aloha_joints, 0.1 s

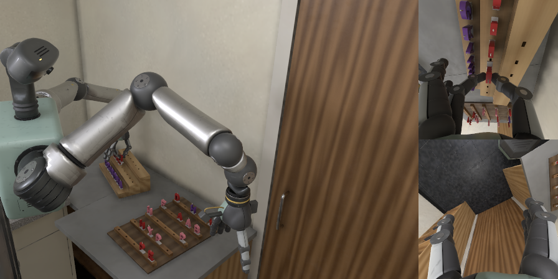R joints 128 -11 112 97 72 35 95, 501 -451 1297, 0 0 -100, 0 100 0, 126, tips 0 -75 145, 23 74 147, 0 74 147, -23 74 147. L joints 81 67 -114 48 -69 29 -99, 434 646 992, -4 -21 -98, 99 12 -7, 5, tips 0 13 145, 23 -78 145, 0 -10 146, -23 -78 145. Torso joints 930. Base. Camera 101 -1130 2006, 38 81 -45, 92 -40 5
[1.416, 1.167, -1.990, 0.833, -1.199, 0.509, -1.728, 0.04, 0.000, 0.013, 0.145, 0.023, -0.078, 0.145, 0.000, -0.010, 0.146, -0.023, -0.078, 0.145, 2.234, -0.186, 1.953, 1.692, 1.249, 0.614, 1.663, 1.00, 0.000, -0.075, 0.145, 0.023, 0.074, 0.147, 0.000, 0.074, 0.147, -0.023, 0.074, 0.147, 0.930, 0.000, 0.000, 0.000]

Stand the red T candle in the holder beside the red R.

[1.407, 1.170, -1.984, 0.844, -1.190, 0.504, -1.719, 0.00, 0.000, 0.004, 0.141, 0.023, -0.078, 0.145, 0.000, 0.004, 0.140, -0.023, -0.077, 0.145, 2.234, -0.187, 1.952, 1.692, 1.249, 0.614, 1.662, 1.00, 0.000, -0.075, 0.145, 0.023, 0.074, 0.147, 0.000, 0.074, 0.147, -0.023, 0.074, 0.147, 0.930, 0.000, 0.000, 0.000]
